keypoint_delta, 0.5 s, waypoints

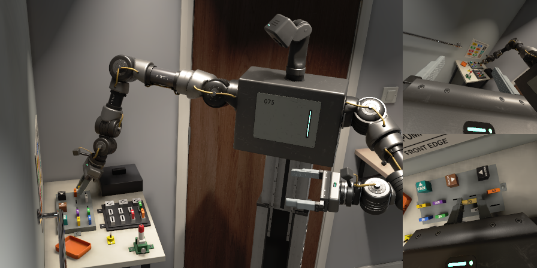R -437 1023 1733, -48 86 -14, -28 0 96, 30. L 276 656 1164, -96 7 27, 25 -23 94, 110. Base. Camera 1108, 2 40 92, 100 -5 0

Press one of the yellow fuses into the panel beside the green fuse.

R663489459491500528508500471 L500500500
